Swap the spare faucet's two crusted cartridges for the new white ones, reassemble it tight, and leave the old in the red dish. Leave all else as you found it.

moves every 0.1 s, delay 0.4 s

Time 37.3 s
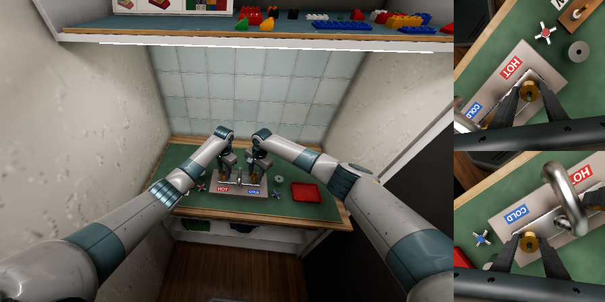C545 R537684387500600500430500571046e588601319 L497684391500600500430500571046e450622320

R499499499500575500500 L499499499500575499500
R500499498500577500500 L499498499500577499500e486483514
R500499498500579500500 L500499498500578500500
R500499498500579500500 L500499498500579500500
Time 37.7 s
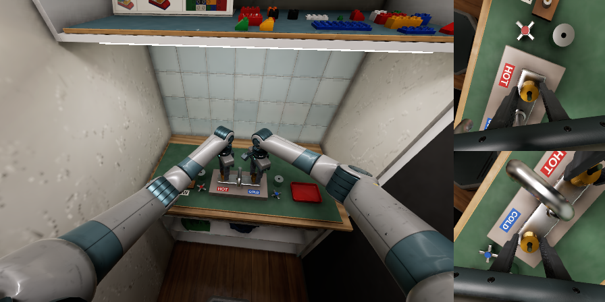C545 R537684387500600500480500598046e587603318 L497684391499600500480500598046e446620322

R500499499500579500500e489511496 L500499498499580500500
R500499499500579500500 L499498499499580500500
R500499499500580500500 L499498499500579500500
R500500498499580500500 L500499499500579500500
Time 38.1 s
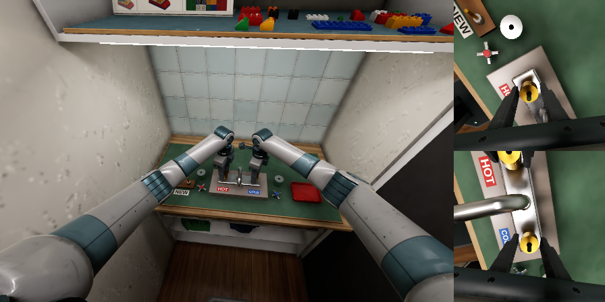C545 R537684387500600500563500578046e585608316 L497684391500600500563500578046e441615326

R500499499500580500500 L500499498500579500500
R500499498500580500500e484512495 L499499499500580500500e496483511
R500499499500579500500 L499499499500580500500
R500499498500579500500 L500499499500580500500
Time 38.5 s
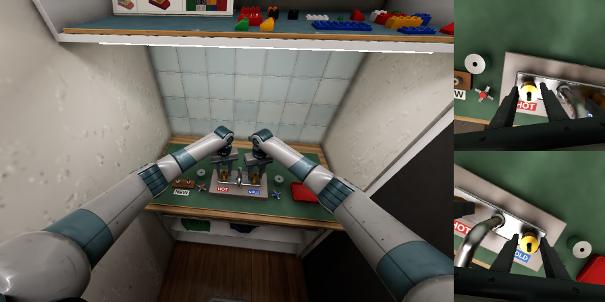C545 R538684387500600500600500500046e582613314 L498684391500600500600500500046e438611329

R500499499500579500500 L500498499500578500500
R500499498500578500500 L500498499500577500500
R500499499500577500500e480510496 L499498499500576500500
R500499498500576500500 L500499498500576500500
